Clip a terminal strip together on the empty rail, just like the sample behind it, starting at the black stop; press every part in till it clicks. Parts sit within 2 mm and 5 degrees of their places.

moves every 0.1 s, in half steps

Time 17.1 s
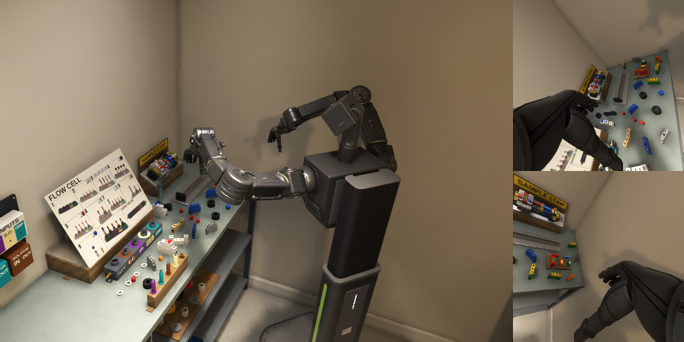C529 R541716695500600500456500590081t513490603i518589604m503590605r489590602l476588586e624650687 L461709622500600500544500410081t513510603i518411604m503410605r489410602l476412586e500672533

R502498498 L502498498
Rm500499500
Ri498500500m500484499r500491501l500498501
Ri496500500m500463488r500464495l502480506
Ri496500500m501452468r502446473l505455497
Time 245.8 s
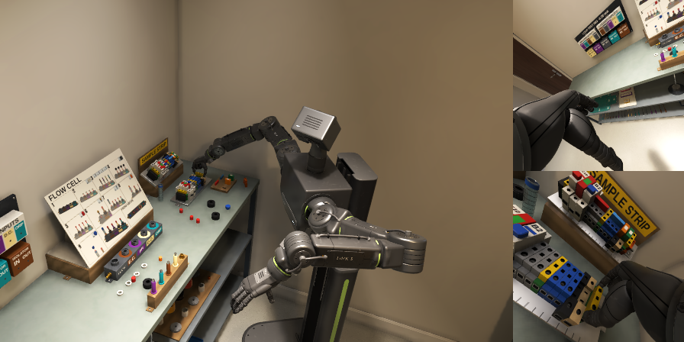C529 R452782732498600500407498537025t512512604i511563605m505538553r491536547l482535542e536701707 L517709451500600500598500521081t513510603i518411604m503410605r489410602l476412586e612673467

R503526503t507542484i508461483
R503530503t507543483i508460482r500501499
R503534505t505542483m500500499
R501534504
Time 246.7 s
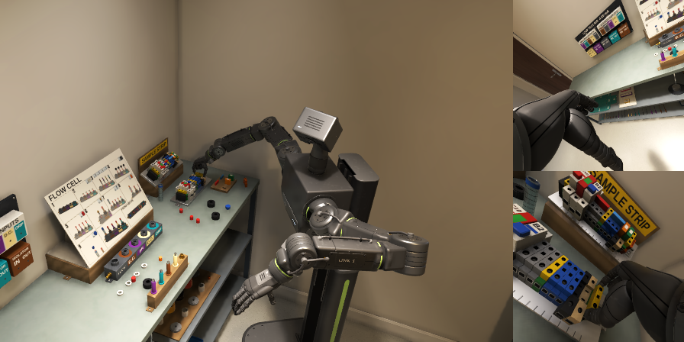C529 R452782732498600500407498538024t512515604i511565605m505538553r491536547l481535543e535701707 L517709451500600500598500521081t513510603i518411604m503410605r489410602l476412586e612672467

R499508504t504532490i506466489
R497502503t501511498i502488498
R499498504t500499500i500501500
Ri500502500
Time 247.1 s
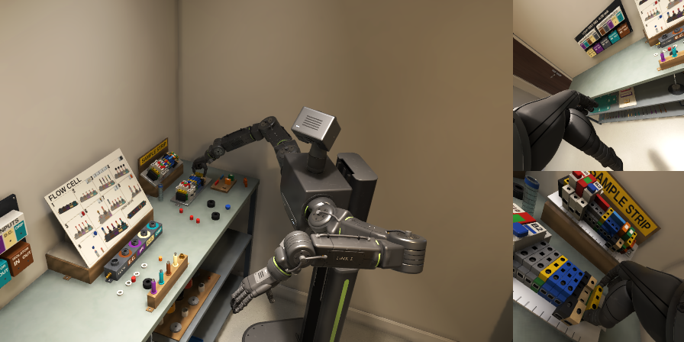C529 R452782733499600500407499538026t512513604i512564605m505538553r491536547l481535543e536701707 L516709452500600500598500521081t513510603i518411604m503410605r489410602l476412586e612673467

R502498500t500500499i500504500
Rt500499500i500503500
Rt500495499i500506500m500500502r500499501l500500501
Rt500492500i500507500m500499505r500500503
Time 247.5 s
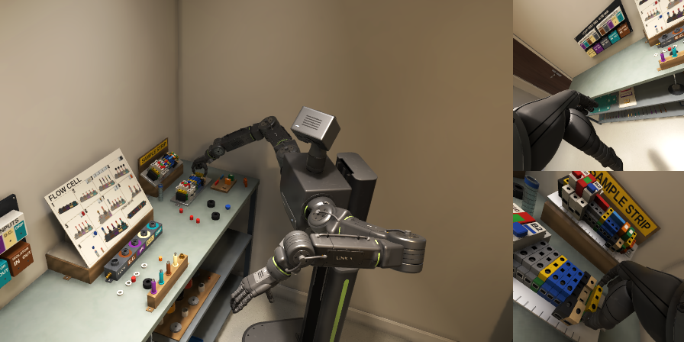C529 R452782733499600500407499538031t512510604i512569605m505538553r491536547l481535543e536701707 L516709452500600500598500521081t513510603i518411604m503410605r489410602l476412586e612673467

Rt501494500i501504500m500498506r500499504l501498503
Rt501498501i501500501m500499506r500497504l501497504
R506492499500502500500m500500505r500498505l501498504
R516480501500506500500t500502500l500500503
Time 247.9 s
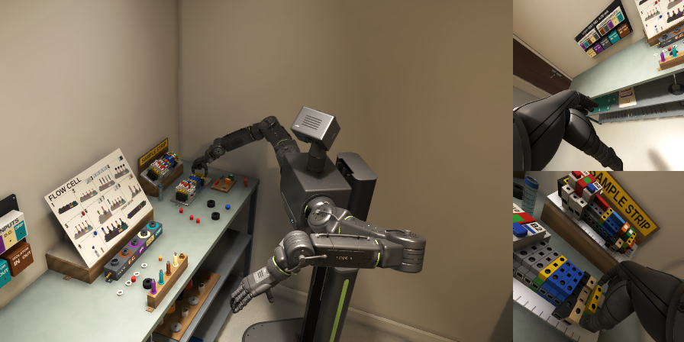C529 R452782733499600500408499538036t513505604i512572606m505536561r491533553l482532548e536701707 L516709452500600500598500521081t513510603i518411604m503410605r489410602l476412586e612673467

R540472503500518500500r500501503l500501502e549488509 Le502500500
R571470503500532500500t500501500m500500501r500500502l500500501
R603476504500546500500l501500501
R628482506500556500500
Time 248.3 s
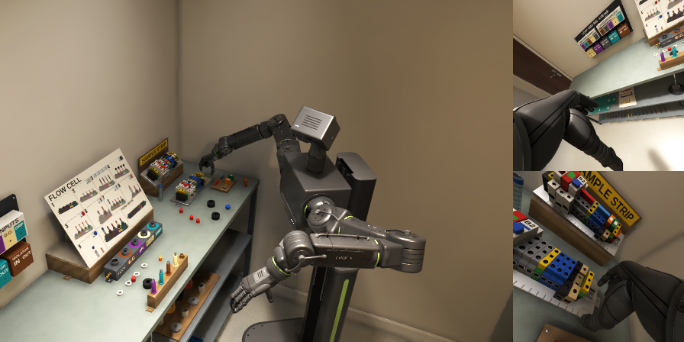C529 R464778734499600500416499554035t513507604i512572606m505536562r491534555l482533550e546698709 L516709452500600500598500521081t513510603i518411604m503410605r489410602l476412586e612673467

R640486506500562500500e613480498
R644490505500564500500e612484492
R646494506500566498500t500504500i500497499e605486486
R646498506498566498500e600488481
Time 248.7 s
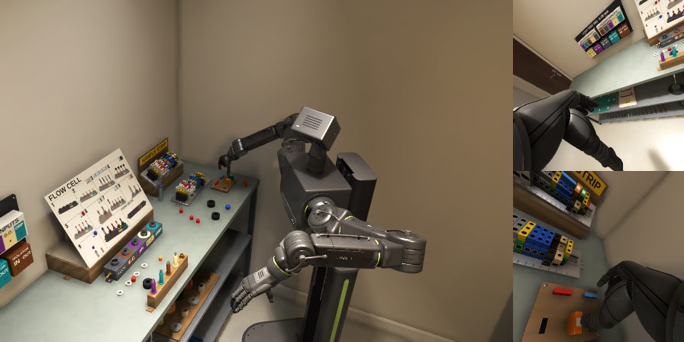C529 R486776735499600501439499579033t513508604i513570605m505536562r492534555l482533550e564695708 L516709452500600500598500521081t513510603i518411604m503410605r489410602l476412586e612673467

R642502507498564498500i500497500e589492479
R634504505498560498500t500510500i501491500m500500499r500500499e581494477
R614508505498550498500t500501500i500499500m500500501r500501500
R587514503498538498500r500500501
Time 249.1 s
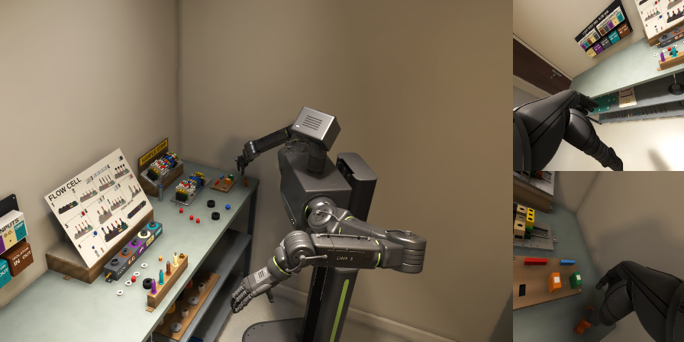C529 R506777736499600500467499594024t513514605i513565605m505536562r492534555l482533550e578693705 L517709452500600500598500521081t513510603i518411604m503410605r489410602l476412586e612673467

R557516502498526498500m500500501r500500501
hold
R512506501t500499500
hold
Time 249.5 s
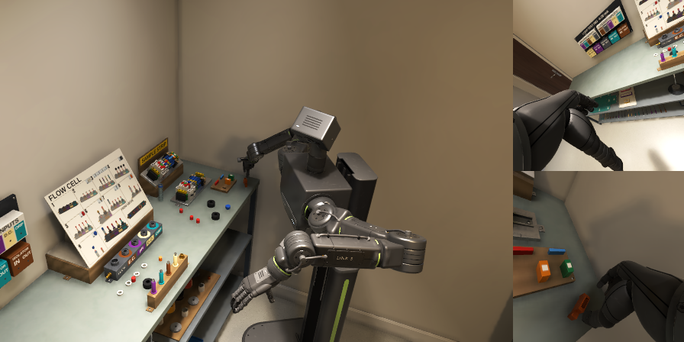C529 R512778736500600500475500597029t513511604i513568605m505536563r492534556l482533550e581694703 L516709452500600500598500521081t513510603i518411604m503410605r489410602l476412586e612673467

hold
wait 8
R500508502
R500516502500502500500
R500526502
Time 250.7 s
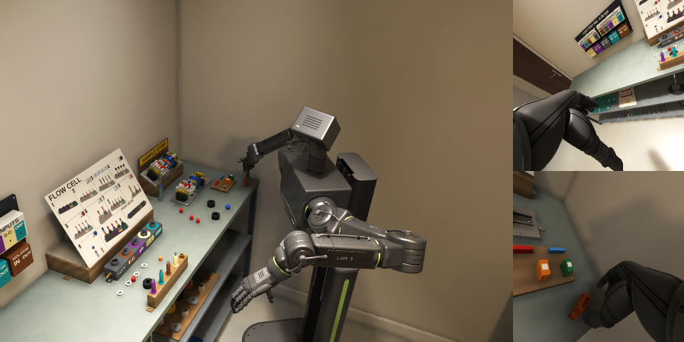C529 R512779736500600500475500597029t513511604i513568605m505536563r492534556l482533550e580694704 L517709452500600500598500521081t513510603i518411604m503410605r489410602l476412586e612673467

R500534502500504502500
R500538500
R500538500t500503500i500497500
R500530500t500505500i500495500
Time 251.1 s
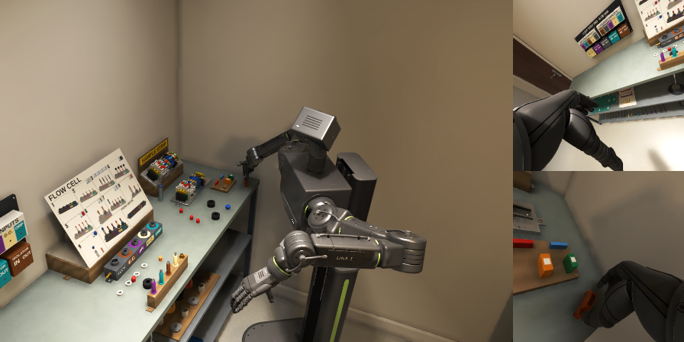C529 R512785736500600500477500597028t513511604i513568605m505536563r492534556l482533550e578696705 L517709452500600500598500521081t513510603i518411604m503410605r489410602l476412586e612673467

R500522500t500505500
R500514500t500505500i500495500
R500508500t500504500i500496500
Rt500504500i500496500
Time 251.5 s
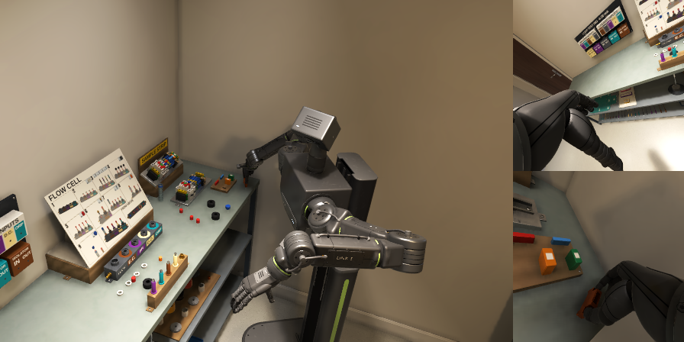C529 R512788736500600500477500597019t513517605i513562605m505536563r492534556l482533550e577698705 L517709452500600500598500521081t513510603i518411604m503410605r489410602l476412586e612673467

Rt500504500i500496500
Rt500504500i500496500
Rt500501500i500498500
Rt500506499i501494499m500500499r500500499
Rt501513497i502488497m500500497r500500497l500500498
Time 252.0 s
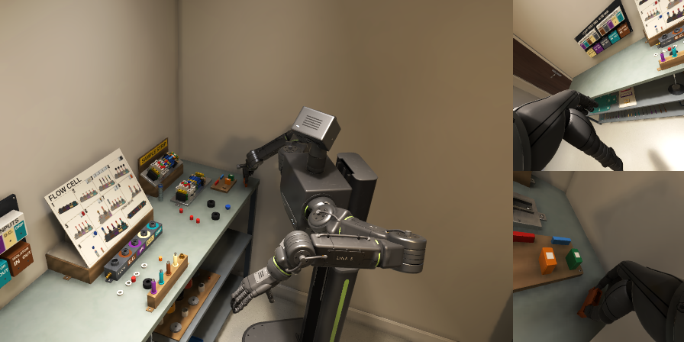C529 R512788736500600500477500597015t513520605i513559605m505536562r492534556l482533550e576698705 L517709452500600500598500521081t513510603i518411604m503410605r489410602l476412586e612673467

Rt501518495i502483495
Rm500500497
R500490500t501518495i502482495m500500497r500500498l501500498
R500472500r500500498
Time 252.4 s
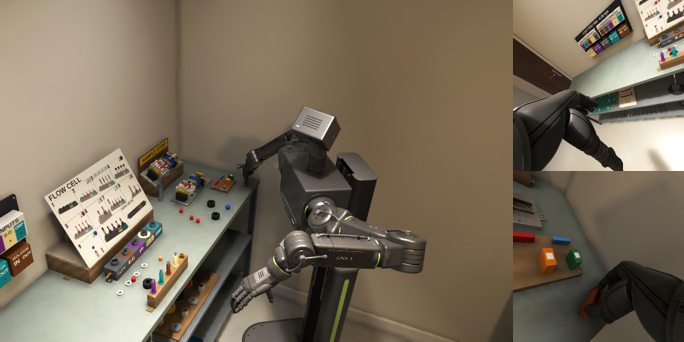C529 R512788736500600500477500597014t513521604i513558605m505536558r492534553l482533547e577698705 L516709452500600500598500521081t513510603i518411604m503410605r489410602l476412586e612673467

R490448500500494500500t502517495m500500497r500500498l501500498
R473426500502486500500r500500498l500500498e516474493
R444418502500472500500e500474498
R411424503500456500500m500500498r500500498l500500498
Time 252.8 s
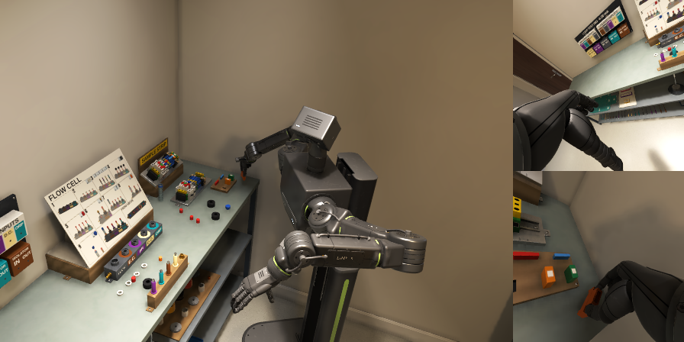C529 R508778737500600500471500596014t513521604i513558605m505536556r492533551l482533545e578694704 L517709452500600500598500521081t513510603i518411604m503410605r489410602l476412586e612673467

R384440505500444500500
R365456507500434500500
R357472507500430502500m500501498r500501498l500501499
R355486507500428502500
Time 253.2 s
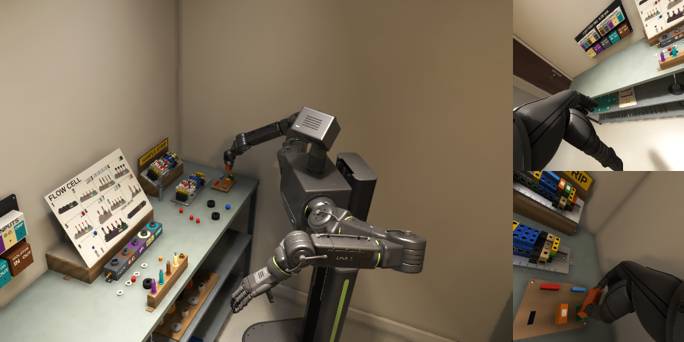C529 R486770738501600499437501578014t513521604i513558605m505537554r492534548l482534544e569692707 L516709452500600500598500521081t513510603i518411604m503410605r489410602l476412586e612673467

R356498505500428502500
R355510507502430502500
R363524507502434502500
R380542506502442502500
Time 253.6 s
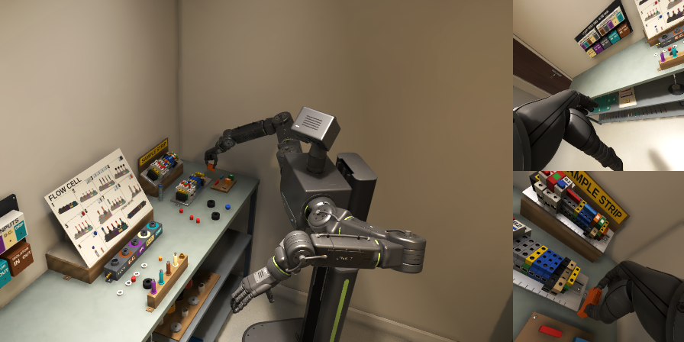C529 R463772738501600499413502549014t513521604i513558605m505537553r492534548l482534543e550695709 L516709452500600500598500521081t513510603i518411604m503410605r489410602l476412586e612673467

R411554505501456504500
R446556504
R475544503502488502500
R493526503
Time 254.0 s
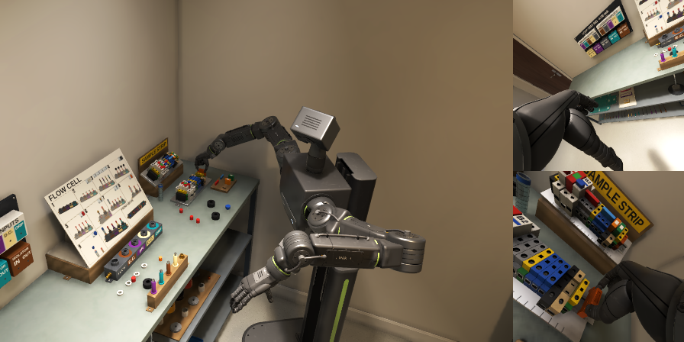C529 R454780739500600499406501535014t513521604i513558605m505537553r492534548l482534543e537701707 L516709452500600500598500521081t513510603i518411604m503410605r489410602l476412586e612673467

hold
R502504500
hold
hold
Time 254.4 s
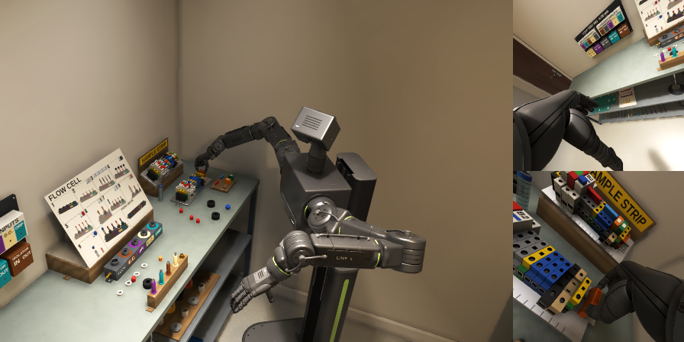C529 R454781739500600499406501535014t513521604i513558605m505537553r492534548l482534543e536701707 L516709452500600500598500521081t513510603i518411604m503410605r489410602l476412586e612673467

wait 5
R502496498
hold
hold
hold
hold
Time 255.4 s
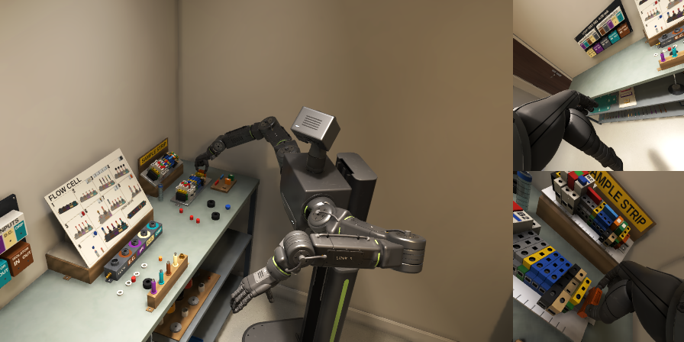C529 R454781739500600499406501535014t513521604i513558605m505537553r492534548l482534543e536701707 L516709452500600500598500521081t513510603i518411604m503410605r489410602l476412586e612673467

R502502492502498502500
R501506486
R500508484
R497508485
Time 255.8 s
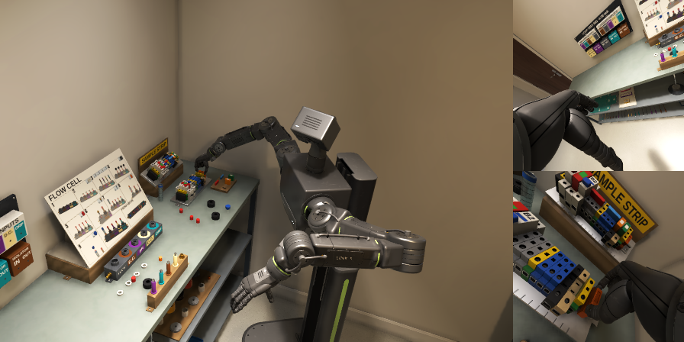C529 R454782737499600500406500534014t513521604i513558605m505537553r492534548l482534543e536701707 L516709452500600500598500521081t513510603i518411604m503410605r489410602l476412586e612673467

R497508485
R499508487
R500508492
R501510496
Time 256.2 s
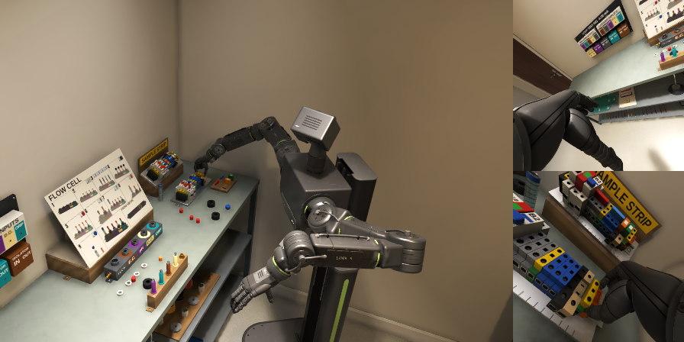C529 R453783736499600500406499534014t513521604i513558605m505537553r492534548l482534543e536701707 L516709452500600500598500521081t513510603i518411604m503410605r489410602l476412586e612673467

R500512498
R500514498
hold
hold
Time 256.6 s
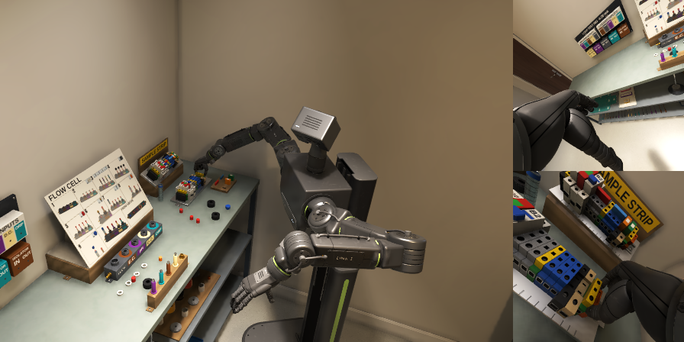C529 R453785736499600500406499534014t513521604i513558605m505537553r492534548l482534543e535702707 L516709451500600500598500521081t513510603i518411604m503410605r489410602l476412586e612673467

R500506498500500500500
hold
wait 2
R502514500t503527490i505473489r499501500l500501500
R502520500t505537482i507463480
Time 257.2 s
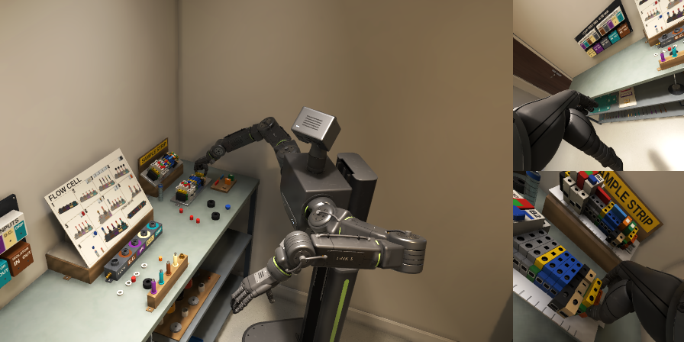C529 R453785735499600500406499534014t513521604i512558605m505537553r492534548l482534543e535702707 L517709451500600500598500521081t513510603i518411604m503410605r489410602l476412586e612673467

R503524503t505538481
R503530503t505539480i508462479r500501499
R502532502
R501534504
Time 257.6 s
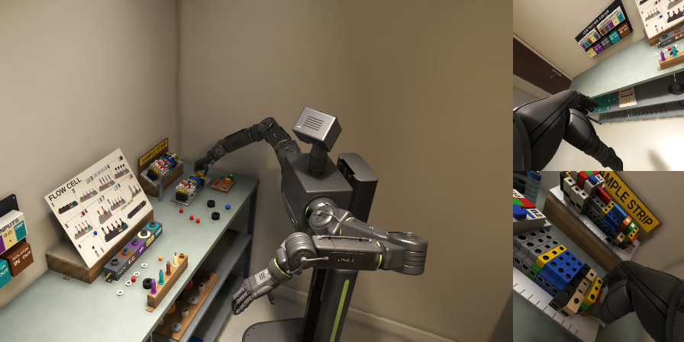C529 R454785735498600500406498534012t513524604i512559605m505537553r491536547l482535543e534702707 L517709451500600501598500521081t513510603i518411604m503410605r489410602l476412586e612673467

hold
hold
hold
hold
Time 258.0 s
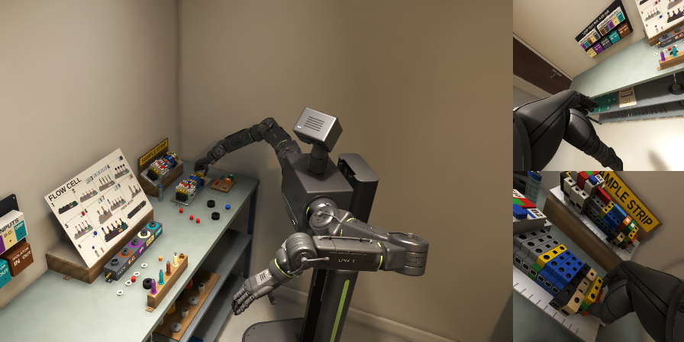C529 R454785735498600500406498534012t513524603i512560605m505537553r491536547l482535543e534702707 L517709451500600500598500521081t513510603i518411604m503410605r489410602l476412586e612673467

R497520503
R497506503t503529487i505468487
R498502502t501510497i502488498
R498498502t500499500i500501500
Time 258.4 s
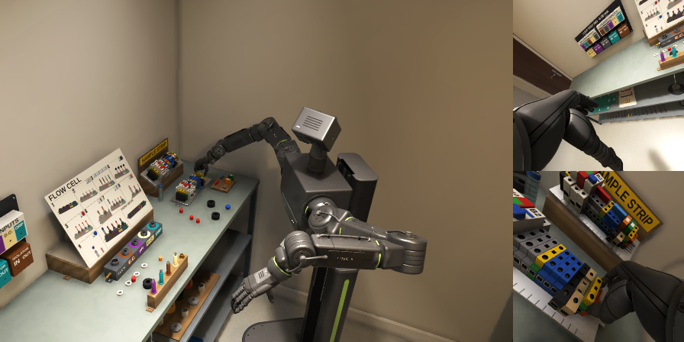C529 R454785736499600500406499534013t514523604i513559605m505537553r491536547l482535543e535702707 L517709452500600500598500521081t513510603i518411604m503410605r489410602l476412586e612673467

Ri499502500
Rt499500500i499503500
Rt500499500i500503500
Rt500495500i500506500m500500501r500499501l500500501
Rt499492500m500499505r500499504l500498502
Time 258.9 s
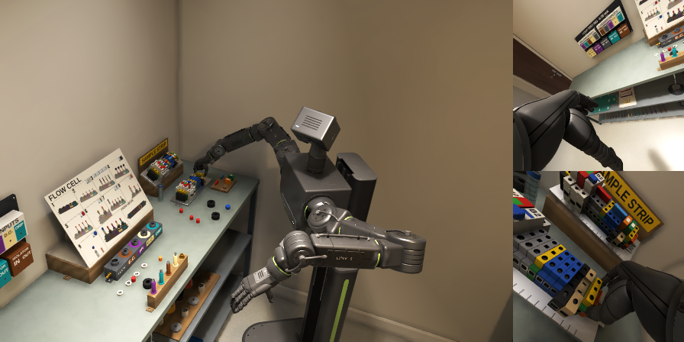C529 R453785736499600500406499534018t514519604i512564605m505537553r491536547l482535543e535702707 L516709452500600500598500521081t513510603i518411604m503410605r489410602l476412586e612673467

Rt499492500m500498506r500499503l500499502
R504488499t499496500m500499506r500499506l501499504
R511472498i500501500m500500505l500500503
R532456495t500499500i500503500
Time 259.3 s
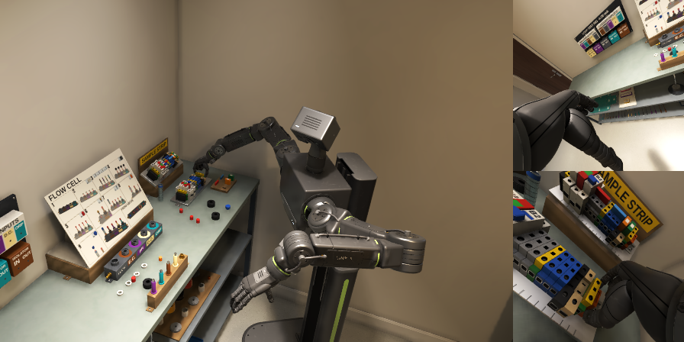C529 R454784736499600500406499534026t512513604i512567605m505536559r492534552l482534547e536701707 L516709452500600500598500521081t513510603i518411604m503410605r489410602l476412586e612673467

R561446491r500500502l500500501e581468514
R596448484i500501501l500500501e606462511
R623460480i500498500e628458504
R636476477l500500501
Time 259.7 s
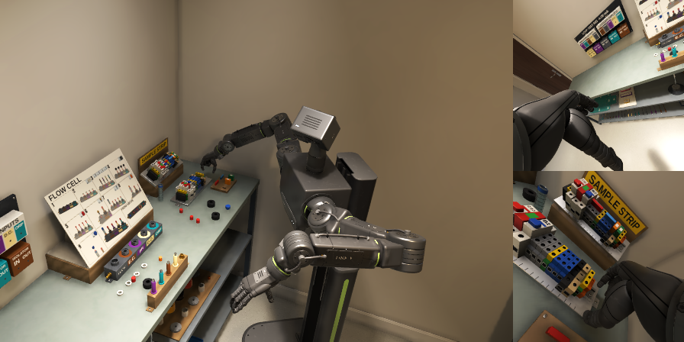C529 R463777734499600500406499534028t512512604i512570605m505536562r492534555l482534548e551695709 L516709452500600500598500521081t513510603i518411604m503410605r489410602l476412586e612673467

R634488476i500498500
R618500477500500498500
R590510481
R560514487
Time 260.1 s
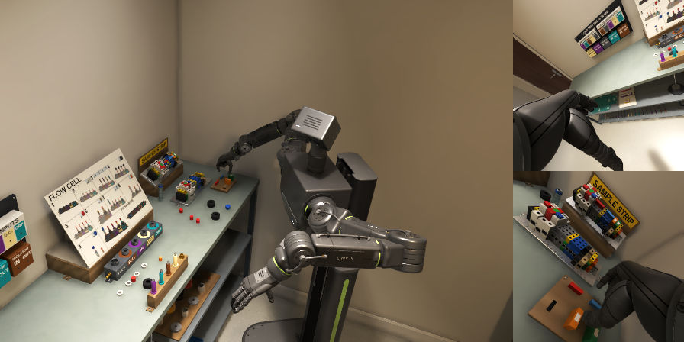C529 R485775731499600501406499534027t512512604i512567605m505536562r492534555l481534549e567690707 L517709452500600500598500521081t513510603i518411604m503410605r489410602l476412586e612673467

R532510493
R515506497
hold
hold
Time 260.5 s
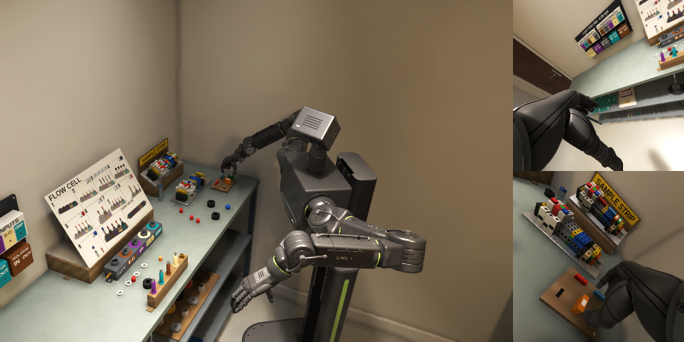C529 R489776730499600501406499534027t512512604i512567605m505536562r492534555l481534549e569689707 L516709452500600500598500521081t513510603i518411604m503410605r489410602l476412586e612673467

hold
hold
Rm500500501
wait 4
R500500500
hold
hold
R500508500
R498516500498502500500
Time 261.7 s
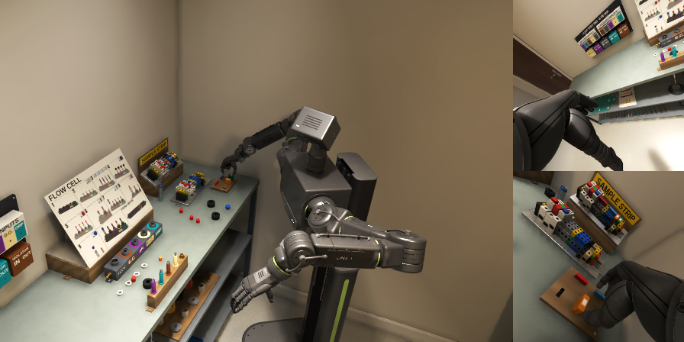C529 R489777730500600501406499534027t512512604i512567605m505536563r492534555l481534549e569689707 L516709452500600500598500521081t513510603i518411604m503410605r489410602l476412586e612673467

R498526500
R500532500
R500534500
R500534498t500502501i500497500l501499501
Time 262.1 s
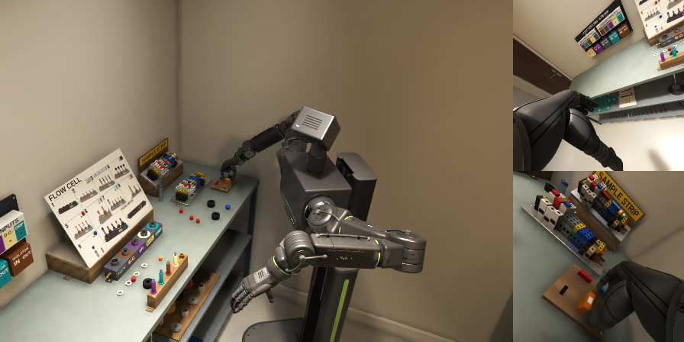C529 R489782730500600500406500535027t512512604i512567605m505536563r492534555l481534549e567691707 L516709452500600500598500521081t513510603i518411604m503410605r489410602l476412586e612673467

R500528498t500505501i500495500
R500520500i500495500
R502514500500502500500t500505500i500495500
R500508500t500505500i500494500
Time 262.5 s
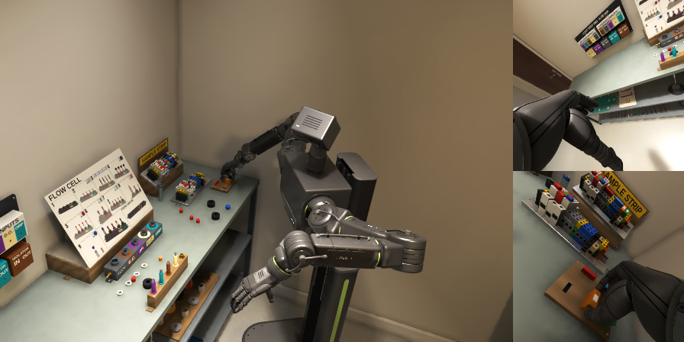C529 R489785730500600500406500535019t513517605i512561605m505536563r492534555l482533550e566694708 L516709452500600500598500521081t513510603i518411604m503410605r489410602l476412586e612673467

Rt500505500i500494500
Rt500505500i500494500
Rt500502499i500498499
Rt500508498i501492498m500500499r500500499l500500499
Rt501515496i502485496m500500497r500500497l500500498
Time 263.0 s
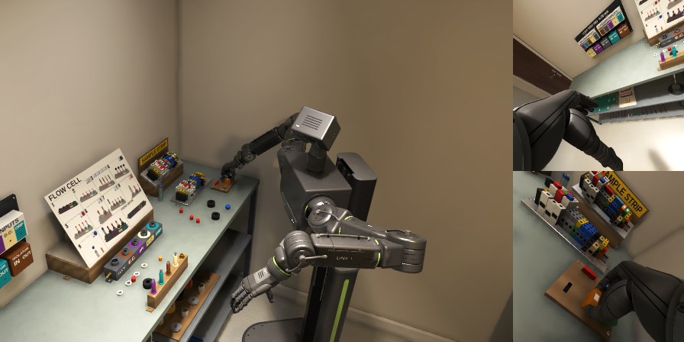C529 R489786730500600500407500536015t513520605i512558605m505536563r492534555l482533550e566694708 L516709452500600500598500521081t513510603i518411604m503410605r489410602l476412586e612673467

Rt502519495i503482495l501500498
Rm500500497l501500498
Rt502519494i503482494m500500497r500500498l501500498
R500490500t503528489i504473489r500500498l500500498
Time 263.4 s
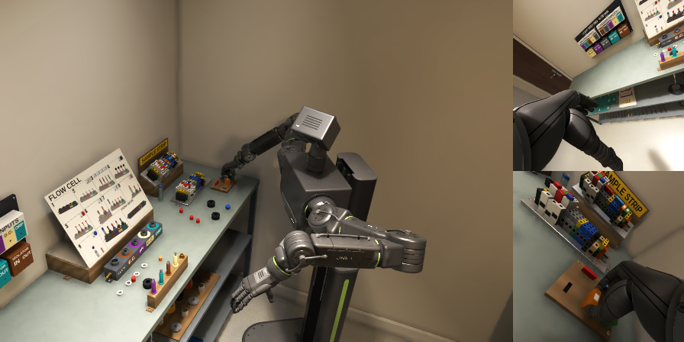C529 R489786730500600500407500536013t513521604i513557605m505536559r492534553l483533548e566694708 L516709452500600500598500521081t513510603i518411604m503410605r489410602l476412586e612673467

R498472500t505536483i506465482m500500497r500500498l500500498
R486446499t504536483i506464481r500500498l500500498e509474496
R468422497t505536483m500500497r500500498e505476497
R440414493r500500498l500501498
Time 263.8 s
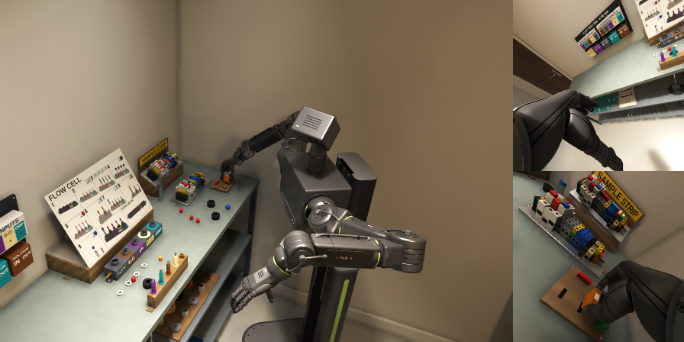C529 R487779730500600500407500536012t513522604i513557605m505536556r492534550l482533545e567691707 L516709452500600500598500521081t513510603i518411604m503410605r489410602l476412586e612673467

R408420490t505536482m500500498r500501498
R382438488500498500500
R363460488
R361484488m500501499r500501499l500501499
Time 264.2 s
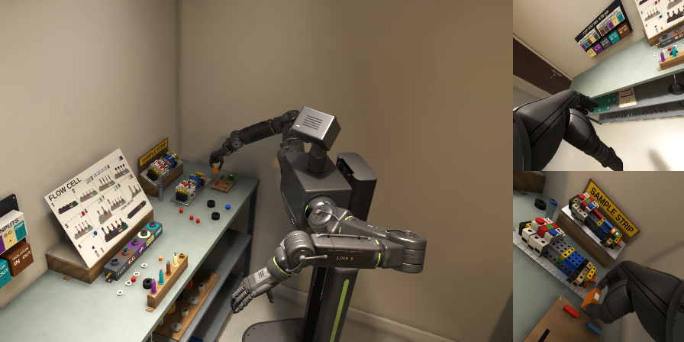C529 R470768728500600500406500535012t513522604i513557605m505536554r492534548l482534544e558692708 L517709452500600500598500521081t513510603i518411604m503410605r489410602l476412586e612673467

R370508488
R394524489500500502500
R426536492
R458534497i507463480r499501499
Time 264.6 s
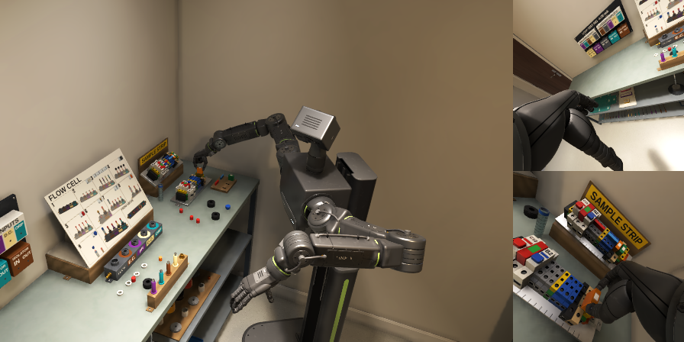C529 R452771727500600499406501535012t513522604i513557605m505537553r492535547l482535543e542697708 L516709452500600500598500521081t513510603i518411604m503410605r489410602l476412586e612673467

R482524500
hold
hold
hold
